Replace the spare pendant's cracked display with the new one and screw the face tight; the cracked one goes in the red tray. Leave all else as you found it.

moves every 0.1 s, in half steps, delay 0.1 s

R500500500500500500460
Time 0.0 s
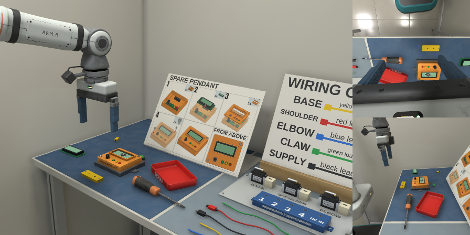C519 R451587492500600500418500557110e383516429

R507506502495488504460
R517516504488468507460
R532530507476448509460
R543536508468432511463
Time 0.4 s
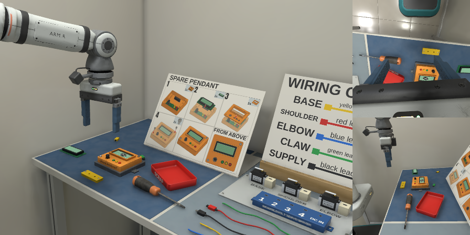C519 R455591493497599490407501538085e390517436

R549540509462422508500
R555542509462420501500
R556540511462420495500
R560540512463420490500
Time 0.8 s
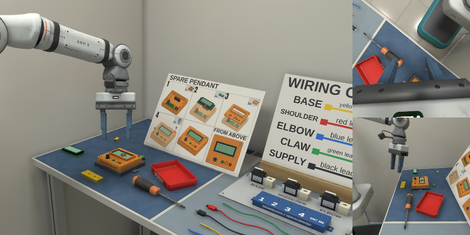C519 R466599495508593463402500479057e401520450

R558538514464422485500
R554534515469426482500
R546526514477438482500
R533518511487456485500
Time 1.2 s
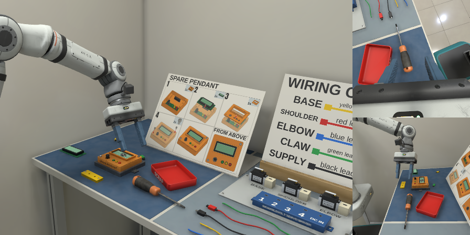C519 R478607498540580455426499432057e403522456

R518510506494476490500
hold
R501500502
hold
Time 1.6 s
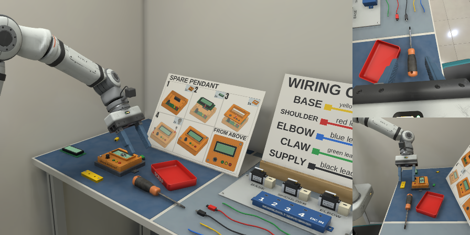C519 R480608499548577458434500425057e403522456

R500500500500500500500
R503516497
R506544495
R508570494
R509586495
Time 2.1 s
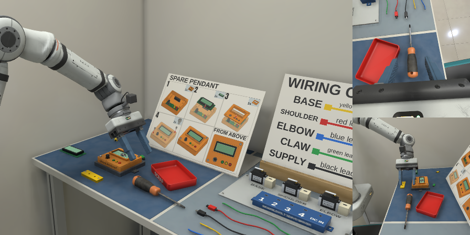C519 R481617498548577457434500425057e405524459

R509586495
R509580495
R505564496502500499500
R502544499
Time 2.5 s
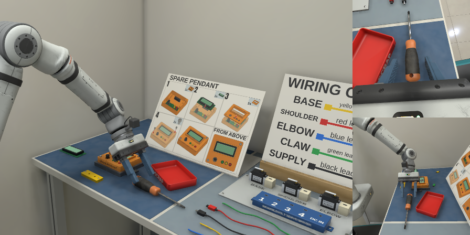C519 R483634497548577457434500425057e411528466

R499522498
R499508498
hold
R500500500500500500460
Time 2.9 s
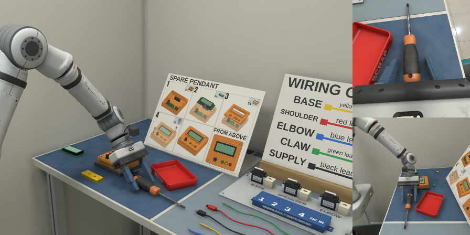C519 R483637497548577458434500425057e412529468

R500498500500500500460
R500498500500500500460
R500498500500500500460
R500500500500500500460
R500500500500500500464
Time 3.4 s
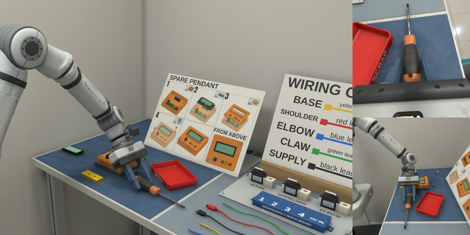C519 R483637497548577458434500425034e412529468

hold
hold
R506470500510504512500
R513438503522508526500
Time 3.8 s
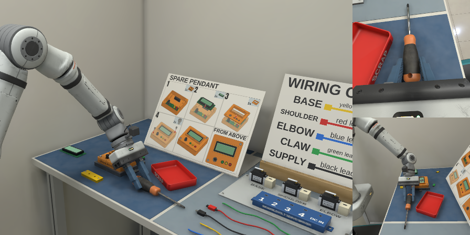C519 R483635497545579459433500426033e412528466

R522410498535512536500
R529400497542514543500
R538400489547516547500
R543410480551516546500
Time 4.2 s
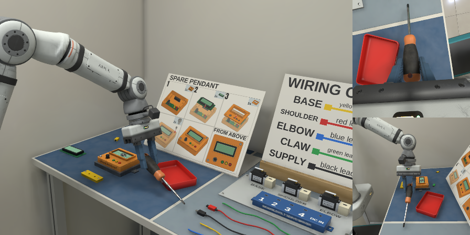C519 R489615496515597483426500433033e412524452

R548422470553514544500
R553432461554514543500
R555446451555516540500
R555458444556516539500
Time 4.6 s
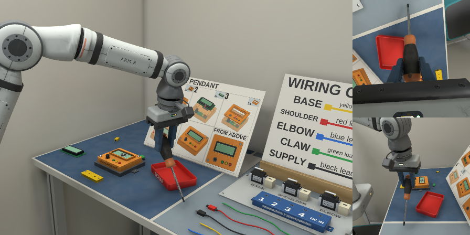C519 R500600488484596523419500442033e423526444

R552474438555514538500
R548490436552514534500
R536504446540512526500
R523512462528508518500
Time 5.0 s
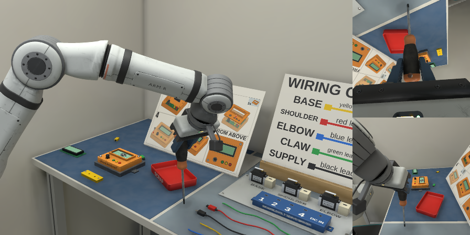C519 R510597475467574559413500451033e439533434

R511520483515504508500
R503522495
R498514501
hold
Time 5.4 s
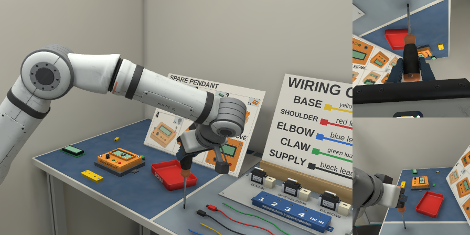C519 R512599472466569564412501452033e442535432

hold
R498506501494500500506
R498506501489500496500
R502506499478500490500
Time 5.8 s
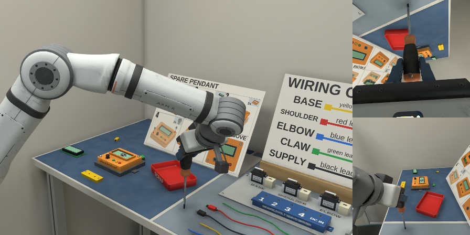C519 R512599472466570563412500452033e441535432

R502508499467500483500
R502510499458500478500
R502512496453500475500
R502512496453500475500
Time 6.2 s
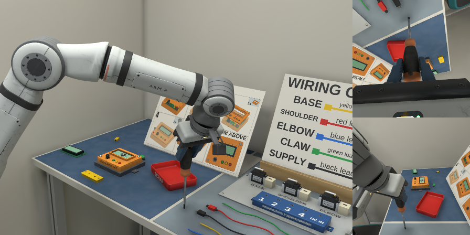C519 R512600472478589540412500452033e434531436

R503510497453500475500
R503510497455500475500
R502508496457500476500
R503508497466500481500
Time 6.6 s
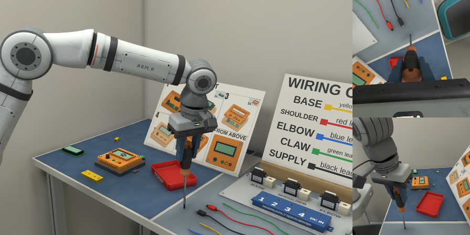C519 R512601471494599511412500452032e427527441

R503508497476500486500
R503508497485502492506
hold
R502508499496500498500
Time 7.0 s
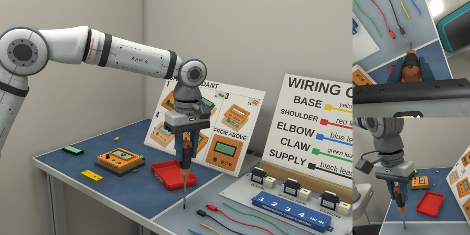C519 R512601471500600500412500452032e425526443

hold
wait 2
R502484499499500498490
R500458500500500500500
R498434501500502500500
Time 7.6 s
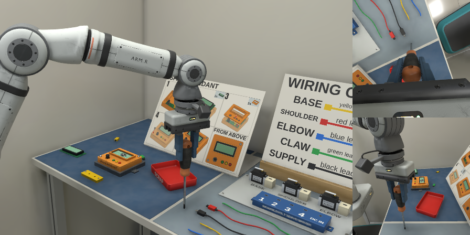C519 R513599471501600499412500452032e424526443

R494432505500508500500
R481452518501530502500
R467474535501556502500
R451490551500582500500
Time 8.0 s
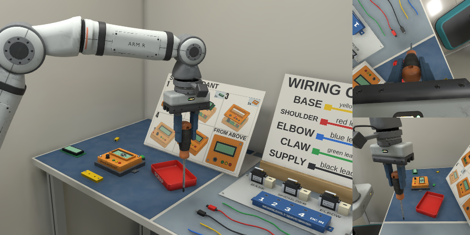C519 R510587474500600500406500467032e421525443

R439496561500600500500
R435498565500608500500
R437500565500608500500
R437500565501608502500
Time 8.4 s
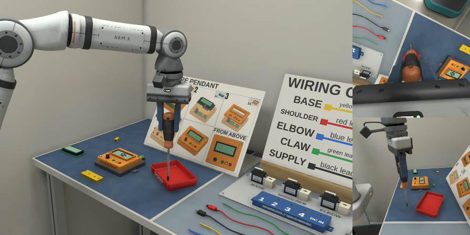C519 R497586487501600499408501539032e413522445

R437498565501610502500
R436498564501610502500
R437500565501610502500
R437500565500610500500
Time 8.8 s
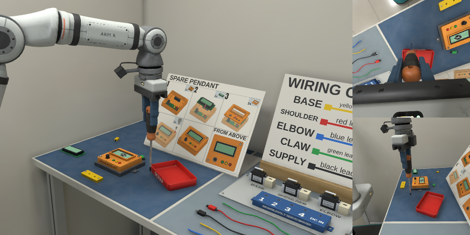C519 R484586501500600500465500594032e408521448

R436498564500610500500
R435498565502608499500
R437498565503608500500
R437500565501610502500
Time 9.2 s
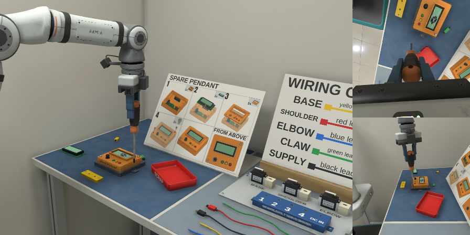C519 R470586516501600500544500590032e404521451

R437500565501610502500
R437498565500610500500
R436498564500608500500
R442500559500600500500
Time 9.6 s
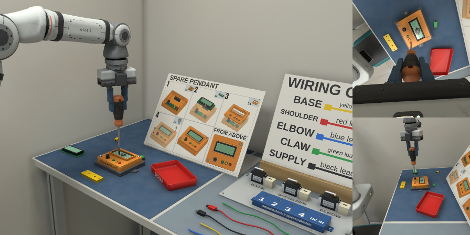C519 R456586530500600499596500529032e401522456

R450500552502588499500
R464504538503564500500
R480510522501538502500
R492508509500518500500
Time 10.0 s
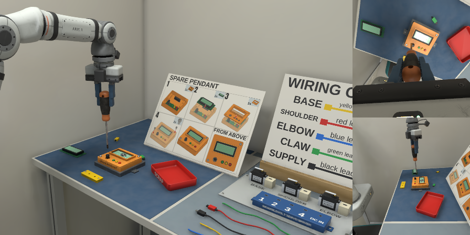C519 R447587540500600500596500473032e400523460

R497502503500506500500
hold
hold
R488508486
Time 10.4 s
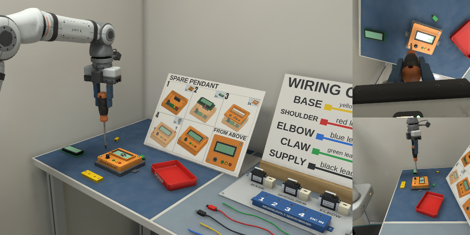C519 R446587541500600500595500468032e400523460

R478514477
R478516477
R487516487
R496516495
